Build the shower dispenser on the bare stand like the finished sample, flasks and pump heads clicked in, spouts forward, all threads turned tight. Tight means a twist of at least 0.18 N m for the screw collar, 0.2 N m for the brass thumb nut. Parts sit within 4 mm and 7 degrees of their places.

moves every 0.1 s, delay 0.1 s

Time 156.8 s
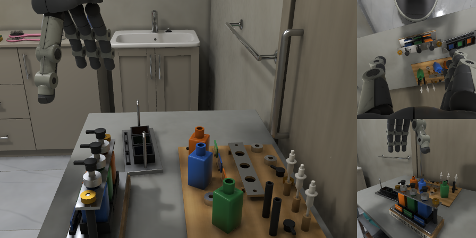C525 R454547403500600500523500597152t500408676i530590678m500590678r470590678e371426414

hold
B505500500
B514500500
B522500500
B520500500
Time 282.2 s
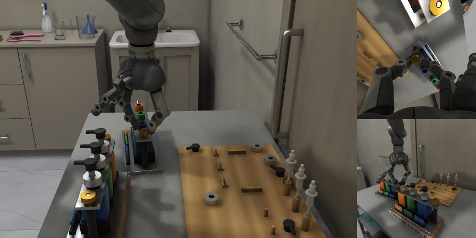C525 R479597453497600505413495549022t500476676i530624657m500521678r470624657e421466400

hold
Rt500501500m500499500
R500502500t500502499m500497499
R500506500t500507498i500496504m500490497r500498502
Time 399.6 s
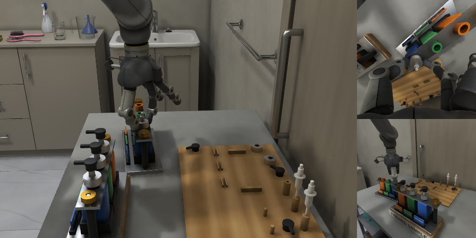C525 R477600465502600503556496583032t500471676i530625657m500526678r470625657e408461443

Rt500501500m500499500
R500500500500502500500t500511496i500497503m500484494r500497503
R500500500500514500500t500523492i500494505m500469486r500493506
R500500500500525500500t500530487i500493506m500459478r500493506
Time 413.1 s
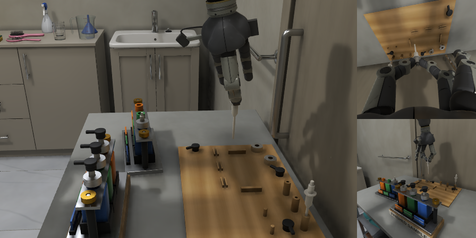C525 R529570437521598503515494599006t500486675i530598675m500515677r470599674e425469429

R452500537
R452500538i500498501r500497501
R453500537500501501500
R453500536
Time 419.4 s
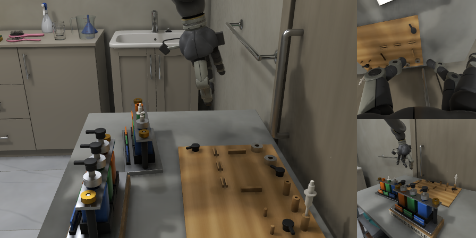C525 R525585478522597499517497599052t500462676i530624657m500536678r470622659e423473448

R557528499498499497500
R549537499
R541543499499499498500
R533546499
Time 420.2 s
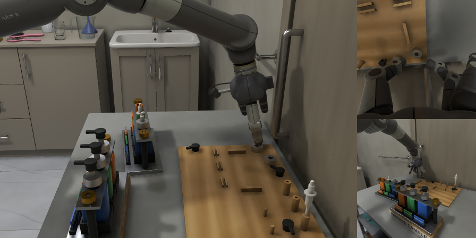C525 R557616477525597496515500599052t500462676i530624657m500536678r470622659e450517451

R500505500
hold
hold
hold
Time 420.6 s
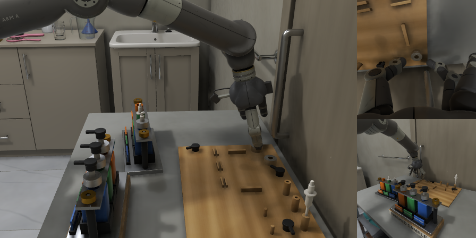C525 R557618477526597496515500599052t500462676i530624657m500536678r470622659e450519451

R500500500
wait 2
R500508500t500504500m500496500r500503497
R501515500t500505500m500495500
R501515500
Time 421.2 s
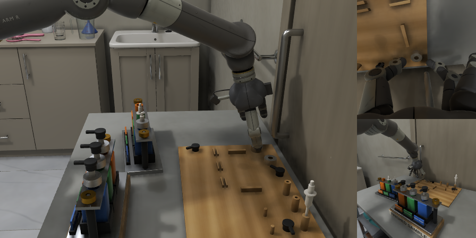C525 R557620478525597496515500599049t500463676i530624657m500535678r470622660e450520451

R501510500t500505500m500496500r500503497
R500504500t500505500m500496500
Rt500505500m500496500
Rt500505500m500496500
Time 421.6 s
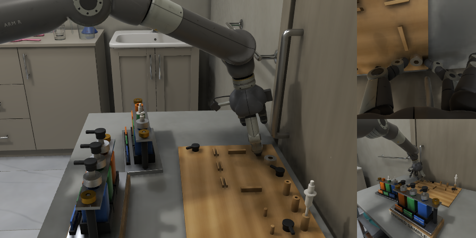C525 R557624478526597496515500599038t500468676i530624657m500530678r470621661e451523452

Rt500505500m500496500
Rt500505500m500496500
Rt500505500m500496500
R499495501t500502500m500499500
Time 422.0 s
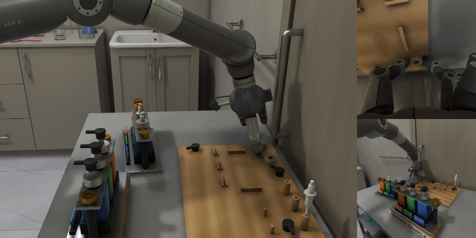C525 R557624477526597496515500599031t500472676i530624657m500526678r470621661e451523452

R496486501t500506498i500498502m500492498r500503497
R487469500500501500500t500510496i500493506m500483494r500499501
R476456500500503500500r500495504
R464453501500504500500t500508497i500492506m500487495r500492506
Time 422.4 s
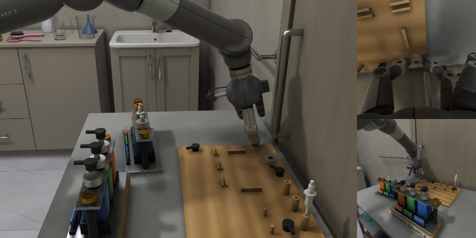C525 R553615478526597496516500599027t500474675i530621661m500524678r470619662e449515452

R457457501500504500500t500509497i500492506m500485495r500492506e465440507
R452458501499505501500t500511496i500492506m500482493r500492505
R445456502499506501500t500513495i500492505m500480492r500493505
R440461502499506501500t500514495i500492505m500479492r500494504
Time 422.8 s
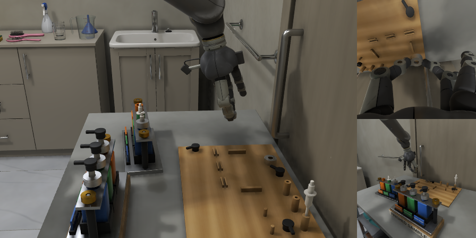C525 R534596479526596494523500597026t500474675i530611668m500524677r470609669e434488454

R438473501500507501500t500514495i500492505m500478492r500494503
R439486501499507501500i500492505r500498501
R439495502499506502500r500498501
R439499503499506501500r500496502
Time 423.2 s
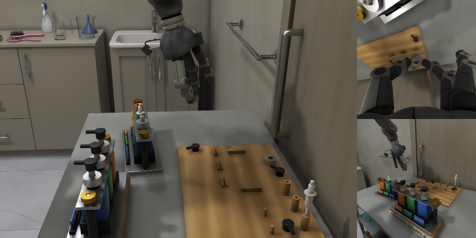C525 R507585480526596492532499595026t500474675i530602673m500523677r470604672e413468453

R440500502499507501500
R444500501500506501500
R453500501500505501500r500497501
R467501501499504501500
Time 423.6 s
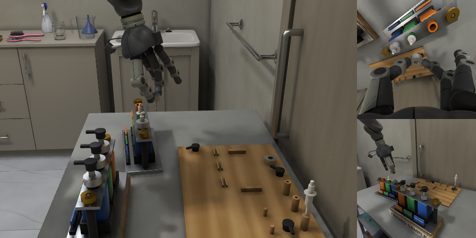C525 R482585481525596490540499592026t500474675i530600675m500523677r470600674e397459451

R482503501r500497501e490498503
R492504501t500512496m500481493r500496501
Rt500508498i500499500m500488496r500496502
R500501499t500505499m500491498
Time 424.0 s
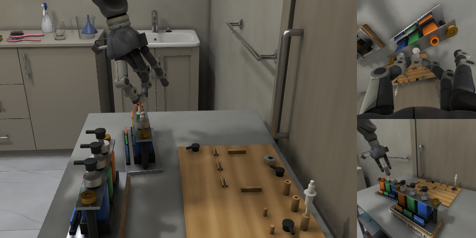C525 R474586481524596489542500591026t500474675i530600675m500523677r470595676e391456451

Ri500499500
Rt500506498i500498501
Ri500497501m500490497r500500499
hold
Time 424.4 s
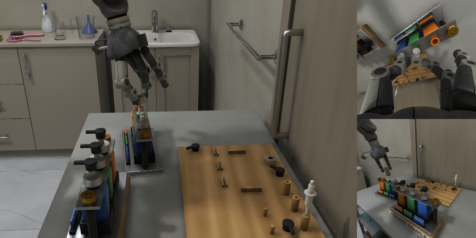C525 R474587481524596489542500591027t500474676i530598675m500524678r470594677e392457451

hold
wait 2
R500506499501500500500
R500512499501500499500
R500515499501501499500
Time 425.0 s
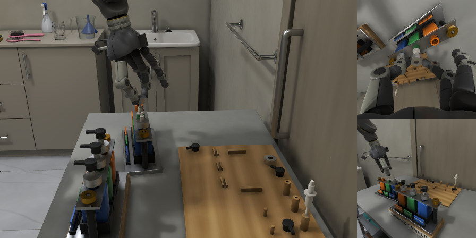C525 R474588481524597489542500591027t500474675i530595676m500524678r470594676e392457452

R500514500
R500512499
R500510499
R500506500
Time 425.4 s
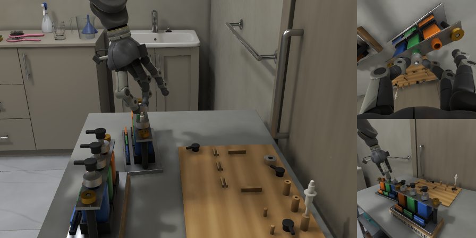C525 R475594481524596490543499590027t500474675i530595676m500524678r470594676e394459454

R500503500
hold
hold
R500500500
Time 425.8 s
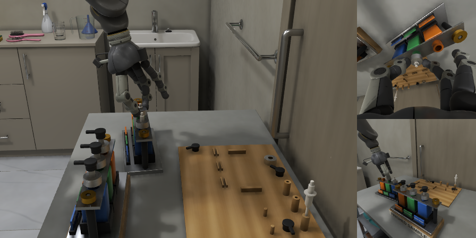C525 R475596481524596490543499590027t500474675i530595676m500524678r470594676e395460455

hold
hold
R500502500
R500503500500503500500
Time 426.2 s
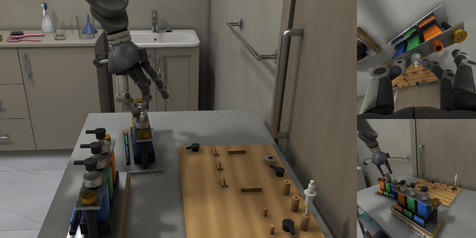C525 R475596481524596490543499590027t500474675i530595676m500524678r470594676e395460455

R500503500500523500500
R501502501500544500500t500509498i500499500m500488496r500501500
R501502501500554500500t500510497m500486495
R502502500500556500500t500512497m500484495e506523532
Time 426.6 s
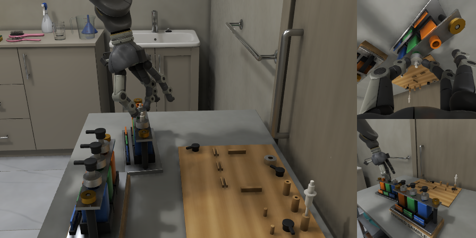C525 R475596481520596483571498571026t500474675i530595676m500523677r470594676e395463461

R502502500500556501500t500513496m500482494
R502502500500555501500t500515495m500480492
R502502500500555500500m500479492
R502502499500556500500
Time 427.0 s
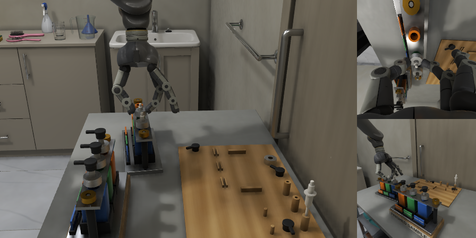C525 R475596481500597474600498494025t500474676i530594676m500522677r470595676e399472472

R502502499500556501500t500515495
R502502498500555501500e513517508
R501502498500555500500
R501502498500552500500
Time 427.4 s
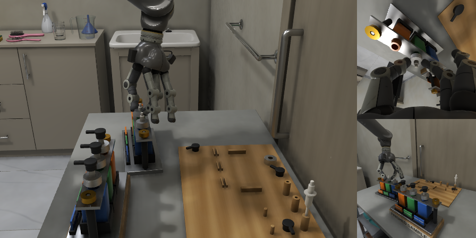C525 R475597480480596482562499422025t500474676i530594676m500522677r470595676e405480476

R501502499500532500500
R500502499500511500500
R500502500
hold
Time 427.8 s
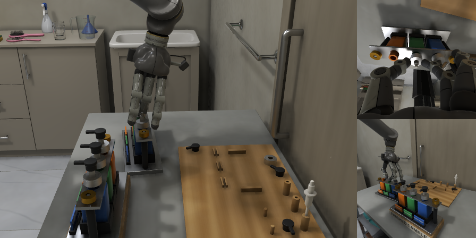C525 R475597480474596494517498401025t500474676i530594676m500522677r470595676e407481477

Rt500511497m500484495
Rt500504499m500495499
Rt500499500m500501500
Rt500498500m500502500
R500501499t500497500m500503500
Rt500497500
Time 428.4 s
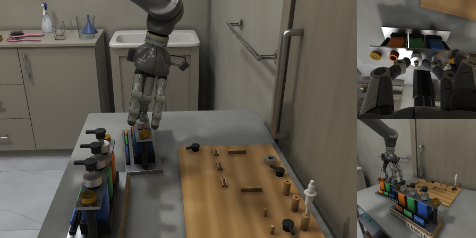C525 R475597480474596494517498401029t500473676i530594676m500524677r470595676e407482477

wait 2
R500500500
R500499500
R500497500500500498500i500502499r500502499
R498494500501500488500i500514493m500501500r500514492
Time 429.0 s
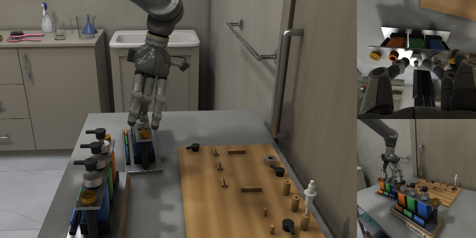C525 R475597480474596494517498401033t500470676i530594676m500526677r470595676e407482477

R496490499503500478500t500499500i500517491m500502501r500520489
R495490499504487479500i500520488r500518490
R498495499502465489500i500518488m500502501r500513491
R502500500500450497500r500511491e501485481
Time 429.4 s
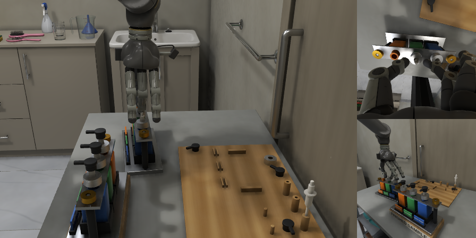C525 R474593480498600497524497403035t500469676i530610668m500528678r470612666e393471474

R502500500500445500500i500508494r500509493
R499499500500445500500
R499499500500445500500i500502498
R500500500500445500500
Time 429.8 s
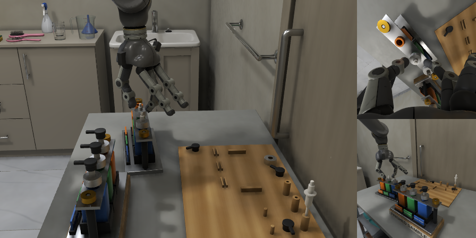C525 R475593480503600498587496451036t500469676i530624658m500528678r470624657e396465465

R501500500500446500500i500502498e509494482
R500500500500447500500i500503497
R499500500500447500500
R500500500500447500500r500500499
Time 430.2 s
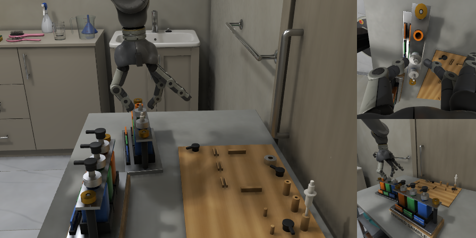C525 R475594480504600501595496532036t500469676i530622659m500528678r470624657e400462456

R500500499500448501500
R500500499500448501500r500501499e509499487
R500499500500448500500r500505496
R500499500500448500500r500505496
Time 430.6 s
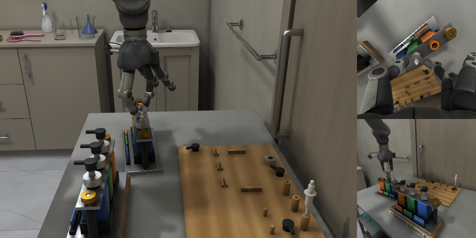C525 R475594480501600503542497591036t500469676i530622659m500528678r470621661e404461449

R500500500500448500500
R500500500500448500500
R500500500500448500500
R500500500500448500500e509502491
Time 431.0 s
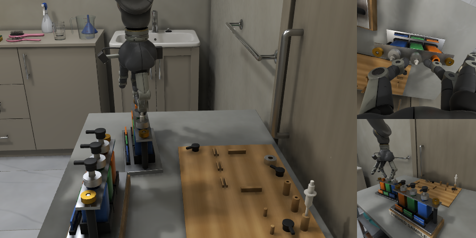C525 R475593481499600503463497593036t500469676i530622659m500528678r470624658e408461443

R500500499500447500500
R500500500500449500500
R500500500500469500500
R500500500500490501500
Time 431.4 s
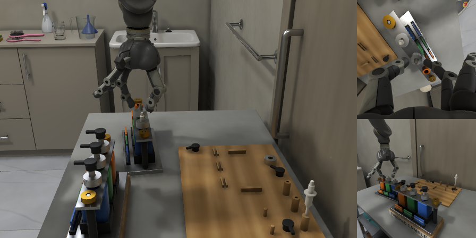C525 R475593480497600501408497538036t500469676i530622659m500528678r470624658e412462438

R499500500
hold
R500501499t500504500i500502498m500495500r500501499
R500505500t500505500
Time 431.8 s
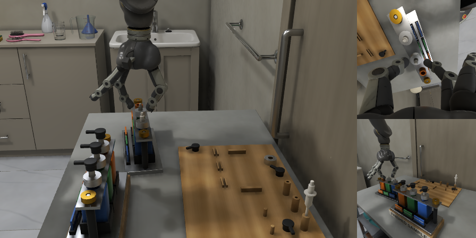C525 R475593480496600501405496530036t500469676i530622659m500528678r470624658e413462437

R500509500500504500500t500505500m500495500
R500507500500523500500t500502499m500497499
R500502500500544500500t500505499i500502498m500492498r500499500e492499512
R499501500500553499500t500505498i500499500m500490497r500498502
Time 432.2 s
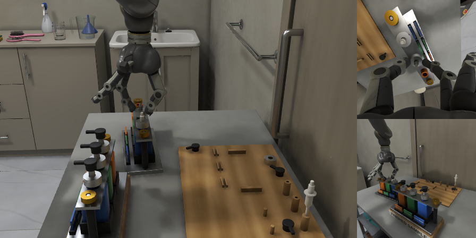C525 R475596480496600502410496544029t500473676i530621660m500525678r470623659e414463439

R500500500500555499500i500499501m500492498r500498502
R501500500500554500500
R500501500500554500500i500502499r500499500
R500501500500554500500t500504499r500499500e489500515
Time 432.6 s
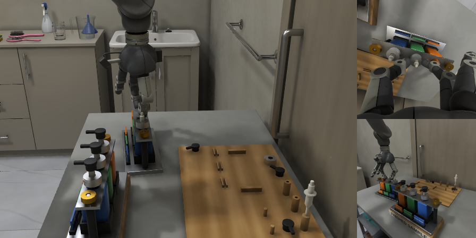C525 R475596481499600504471496596026t500474675i530618663m500523678r470620662e409462444

R500500500500553500500r500499500
R500500500500552500500i500498501r500496503
R500501499500553500500
R500501499500554500500i500496503e490503519
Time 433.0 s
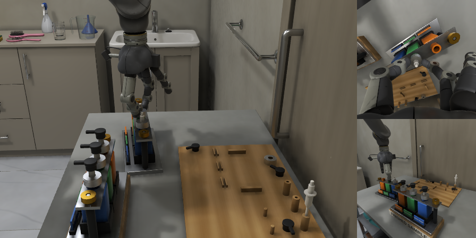C525 R475596481502600503551496586026t500474675i530618662m500522678r470617663e404462451

R500501500500554500500
R500501500500554500500
R500501499500554500500
R500500499500555500500e488508523
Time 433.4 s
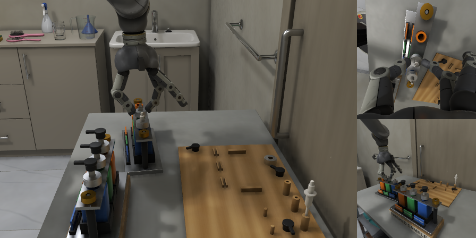C525 R475596480503600501598497520025t500474675i530615665m500522678r470614665e400463459

R500501500500556500500
R500501500500556500500
R500501499500557500500
R500501500500557500500
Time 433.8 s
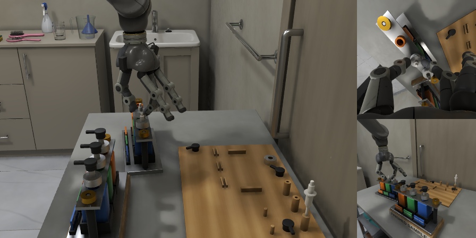C525 R475596480503600498579497439025t500474675i530614665m500522678r470614665e395467469

R500501500499557500500e489519528
R500501499499557500500
R500501500500557500500
R500501500500557500500
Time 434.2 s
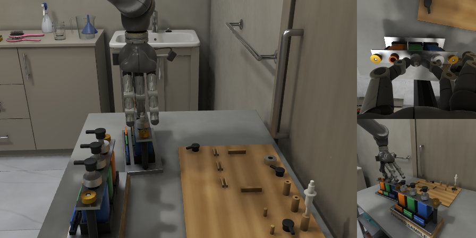C525 R475596480500600496503496400025t500474675i530614665m500522678r470614665e391475480

R500501499500557500500
R500501500500556500500e493526525
R500501500500556500500
R500501499500550500500
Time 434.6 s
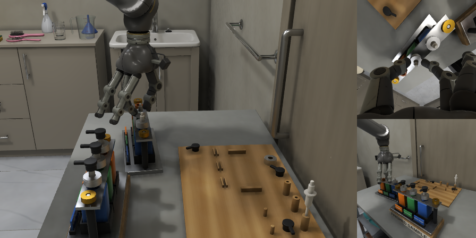C525 R475596480497600498425497434025t500474675i530614665m500522678r470614665e388485490

R500501499500528500500
R500501500500508500500
hold
hold
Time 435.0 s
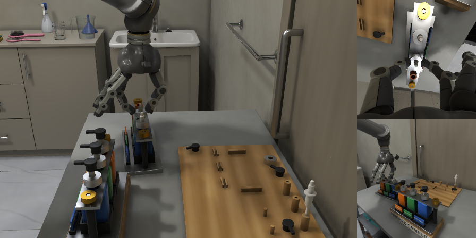C525 R475596480497600499403497475025t500474675i530614665m500522678r470614665e386491496

R500497499500492500500t500503500m500496499
R500494499500482500500t500501500m500499500
R500495499500466500500t500499500m500501500
R500498499500452500500
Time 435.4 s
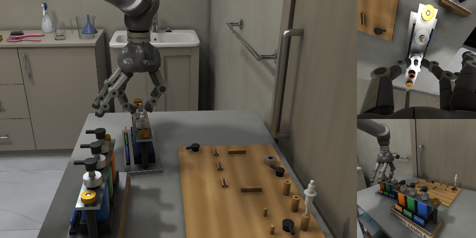C525 R475595480497600499407497463023t500475675i530614665m500521677r470614665e386489494

R500500500500447500500i500505496m500504500r500505496
R500500500500446500500i500507494r500508494
R500499500500446500500i500508493m500502500r500509493
R500499500500446500500i500506495r500506495
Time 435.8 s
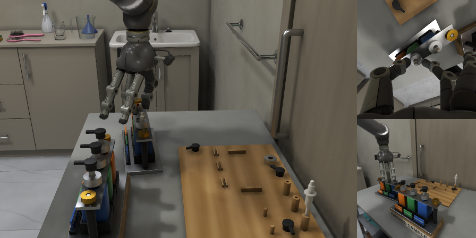C525 R475595480499600497460497408028t500473675i530618663m500524678r470618663e389478484

R500499500500446500500i500504497r500503497e507484478
R500499500500446500500r500502498
R500500500500446500500i500501499
R500500499500446500500
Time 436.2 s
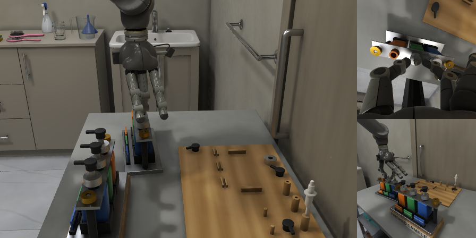C525 R475595480501600497542497409028t500473675i530624657m500525678r470624658e392470474

R500500499500446500500
R500499500500446500500
R500499500500446500500e509491480
R500500500500446500500
